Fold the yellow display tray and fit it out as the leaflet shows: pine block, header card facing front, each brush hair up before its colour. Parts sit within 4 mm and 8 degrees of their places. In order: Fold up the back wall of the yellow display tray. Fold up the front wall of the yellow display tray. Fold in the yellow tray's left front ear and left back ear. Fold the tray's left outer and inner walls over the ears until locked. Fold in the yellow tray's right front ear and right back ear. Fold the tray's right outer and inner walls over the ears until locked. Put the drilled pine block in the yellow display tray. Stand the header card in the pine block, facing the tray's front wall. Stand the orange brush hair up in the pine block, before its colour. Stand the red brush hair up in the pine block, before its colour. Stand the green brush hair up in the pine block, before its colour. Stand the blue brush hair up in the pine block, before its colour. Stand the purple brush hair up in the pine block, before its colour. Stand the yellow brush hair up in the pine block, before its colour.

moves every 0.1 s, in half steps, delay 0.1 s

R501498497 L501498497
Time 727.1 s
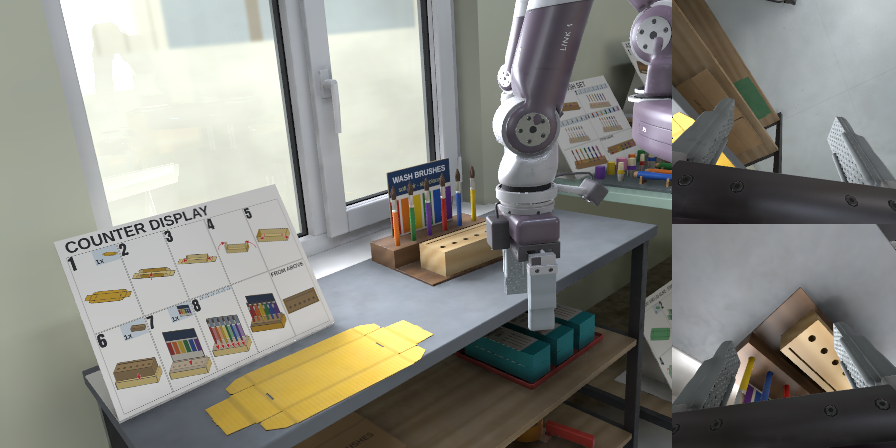C517 R600583579501600499499499400094e614462554 L553584414500600500499500400094e581463411

R501492497 L502494499
R502478499e500480500 L502480499e500482500
R502462499e500464500 L501462497e500464500
R502452499e501456497 L501452497e502454499
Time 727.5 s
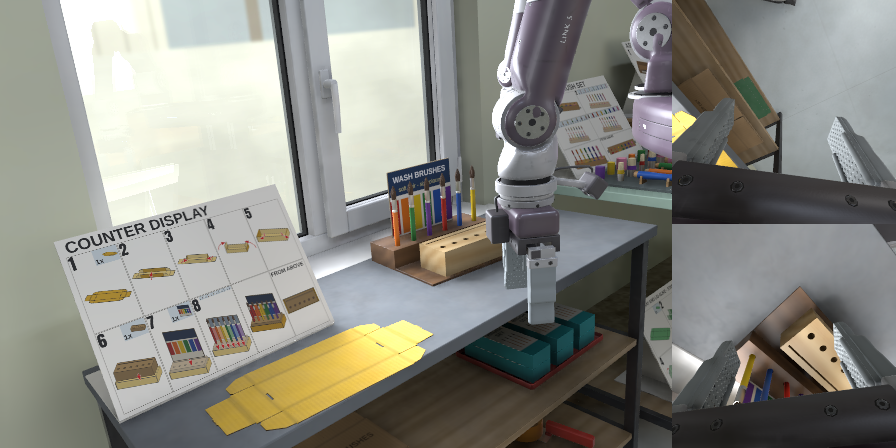C517 R600579579501600499499499400094e614460554 L553581414500600500500500400094e582462411

R503450497e501456497 L503452497e504456499
R503454497e500458500 L501456497e502458499
R501464497e497466503 L502466499e496466501
R501478497e496478506 L502478499e492476501
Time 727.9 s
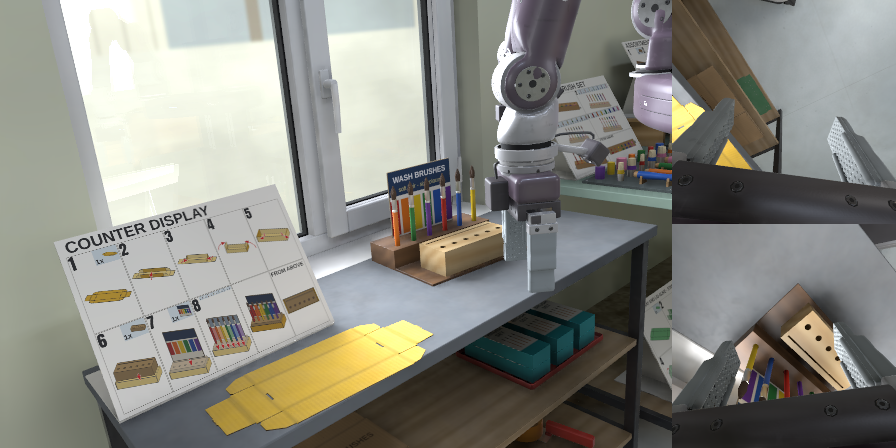C517 R600569579501600499499499400094e614450553 L553571413500600500500500400094e582452411

R502492499
R502498499
hold
hold
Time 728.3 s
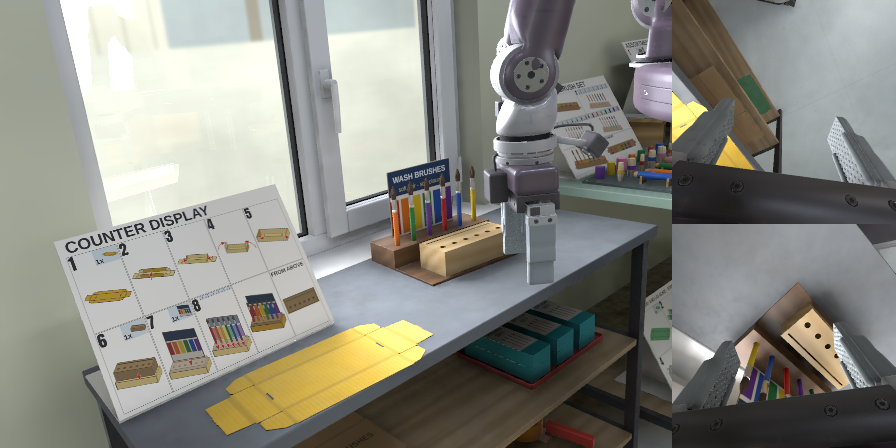C517 R600568579501600499499499400094e614447554 L553569414500600500500500400094e581449411

hold
R482496457500482500500 L504498507500500500494
R463496417500466500500 L507496515
R456494403501460502500 L509494514
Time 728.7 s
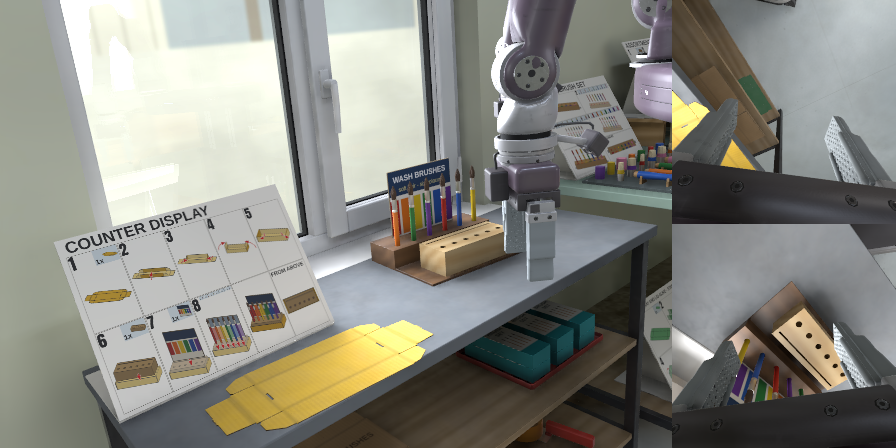C517 R597568573501600499508499400094e612446552 L554569415500600500500500400088e581449412

R455494401501458502500 L509494514
R455496401500458500500 L508494518
R457496405498458501500 L508494518
R458496402498458501500 L510494518
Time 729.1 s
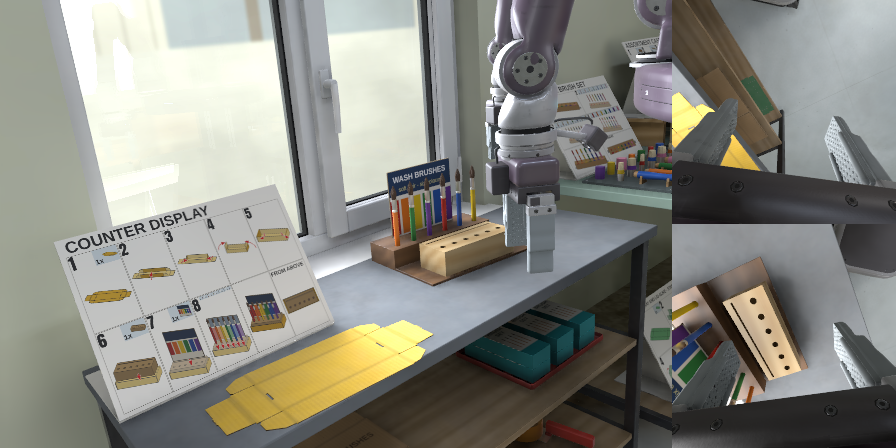C517 R587567552501600501539500408094e603443540 L555568419500600500500500400088e583447415

R455494401499460503500 L510494518
R455494401499460503500 L509494516
R457496400498458501500 L507494517
R458496402498458501500 L507496517
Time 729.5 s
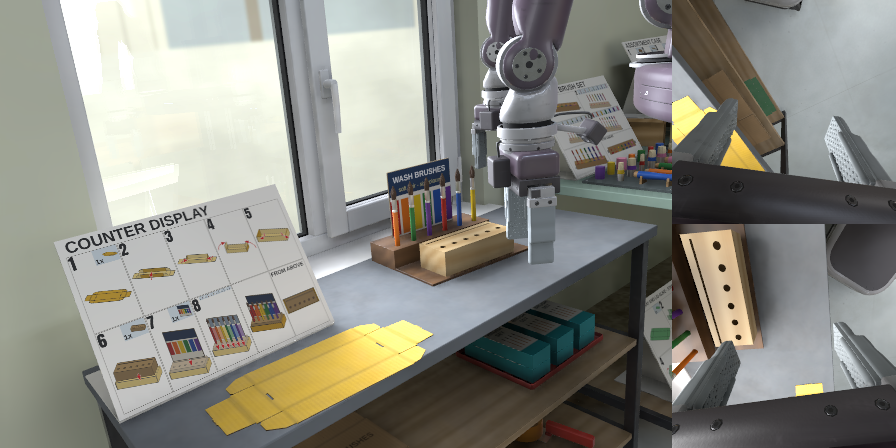C517 R579566534500600501562500422094e595442525 L557567423500600500500500400088e584446417

R455496401496458501500 L508496518
R456496403496458501500 L508494518
R456494403498460501500 L510494518
R457494400498460501500 L510494518
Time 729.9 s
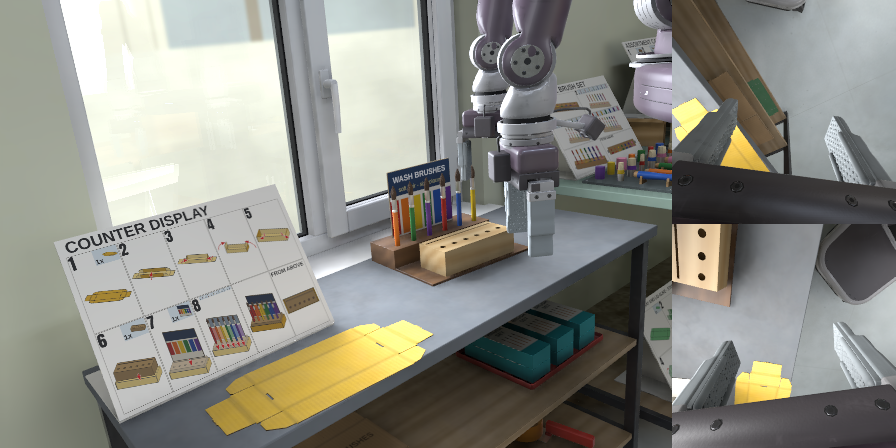C517 R568566510501600501586500449094e590442509 L558566427500600500500500400088e585446420

R455496401497458503500 L508494518
R456496403497458503500 L508494518
R456496403498458501500 L508494518
R456496403498458501500 L508494518
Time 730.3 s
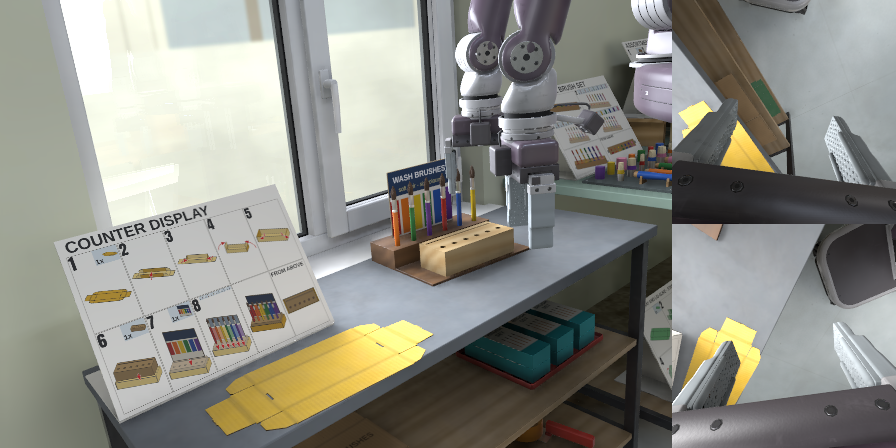C517 R558565489500600501597500477094e587444495 L560565431500600500500500400088e586445423

R460496410498462501500 L507496517
R477496442498476501500 L506496511
hold
R499498498
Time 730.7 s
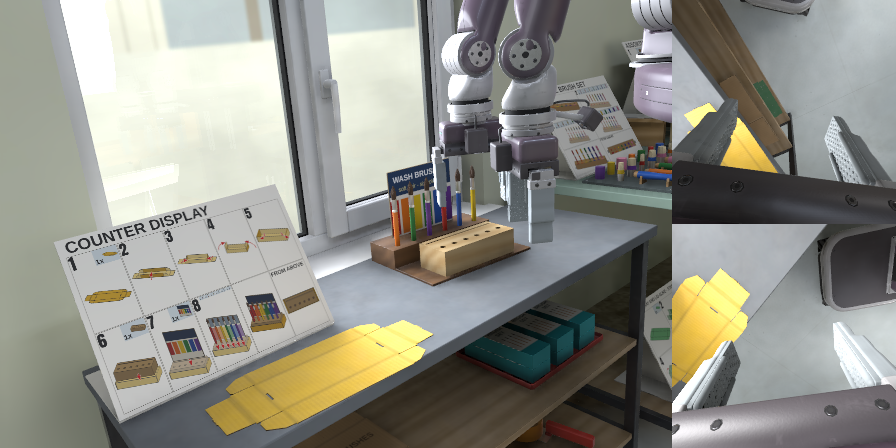C517 R551565475501600501600499499094e585447484 L560565434500600500500500400088e588444425

hold
hold
R502498499
L504498499
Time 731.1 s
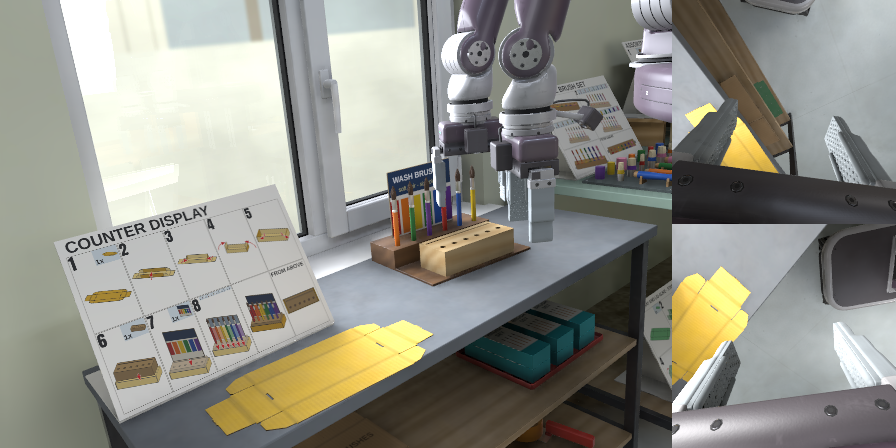C517 R551565474500600500600500500094e585447484 L561565434500600500500500400088e588444425

R504496499
hold
hold
hold
hold
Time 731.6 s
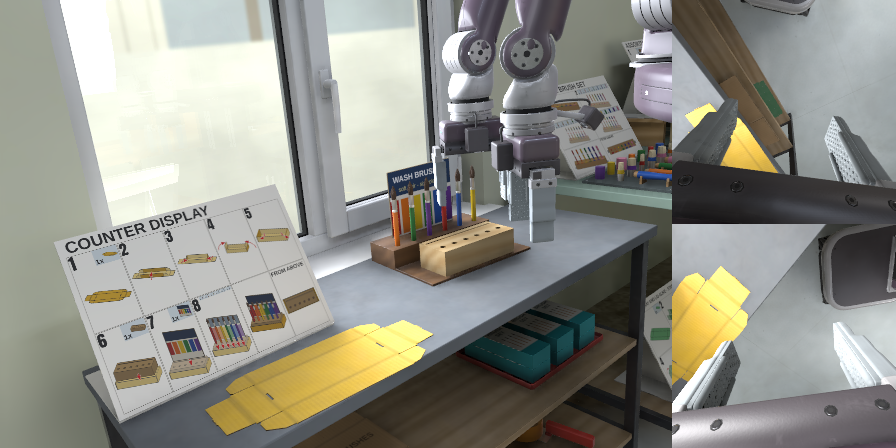C517 R551564474500600500600500500094e585447484 L561565434500600500500500400088e588444425

B501504497
R503498501 B504510490
B507516483
B510523477
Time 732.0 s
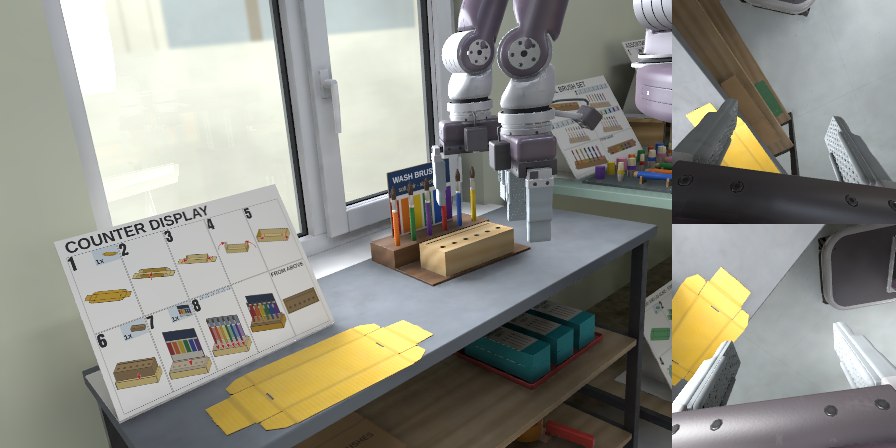C517 R551564474500600500600500498094e585447483 L560565434500600500497500400088e587444424

B512530471
B515536465
B518541460
B520546455
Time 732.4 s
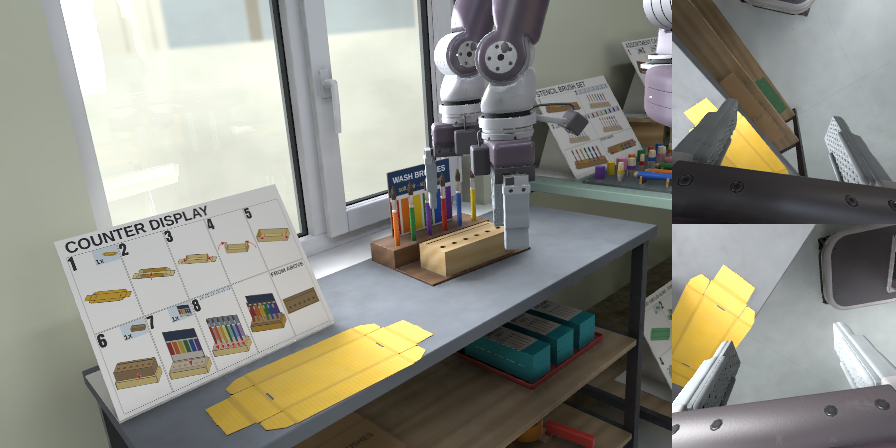C517 R547564470500600500599500488094e582447477 L552565429500600500488500401088e578444418

B522550450
B525555445
B526558442
B527560440
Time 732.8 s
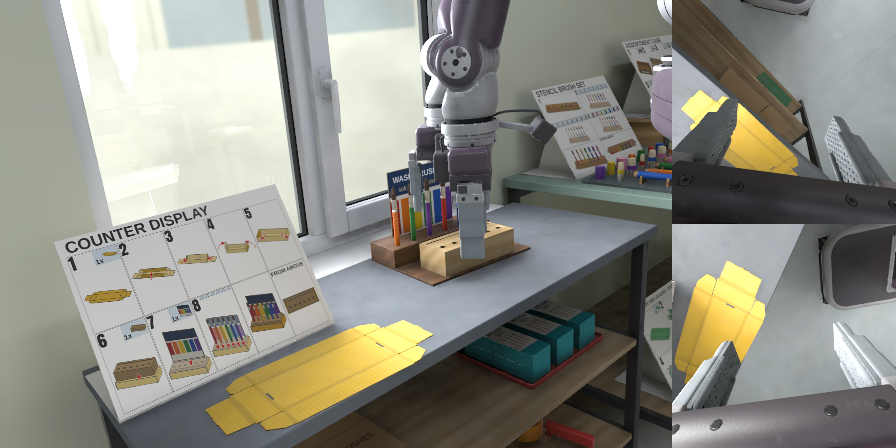C517 R539564465500600500596500472094e576447467 L538565424500600500472500404088e563444409

B528562439
B529563437
B529563437
B529564437
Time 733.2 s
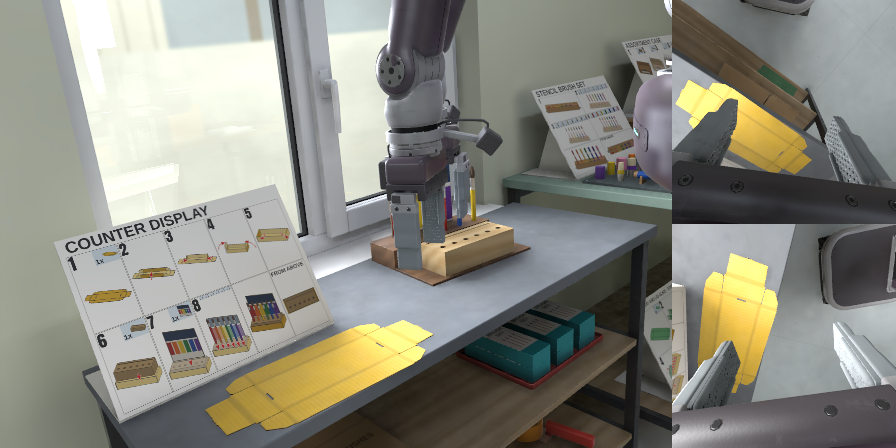C517 R530564460500600500589500454094e566447455 L520565420500600500454500411088e543444401

B529563437
B528561439
B527559442
B525556444
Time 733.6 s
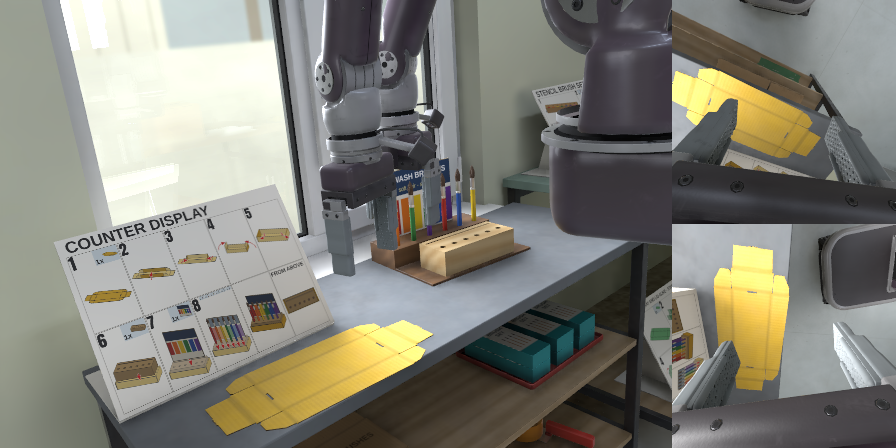C517 R519564458500600500579500438094e554447446 L502565420500600500438500421088e521444397

B523552447
B521548453
B519543458
B516537463
